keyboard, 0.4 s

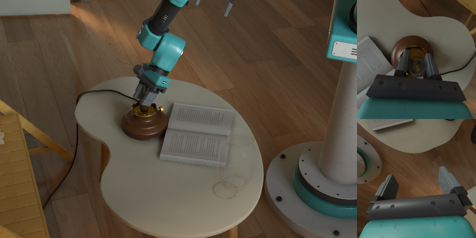R 150 960 1836, -31 93 -21, -94 -26 22, 94. L -74 1147 1549, -44 83 -33, -61 -1 79, 33. Camera 1265, 2 62 78, 100 -4 0

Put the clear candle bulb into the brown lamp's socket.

L> a1 w2 e15 x3
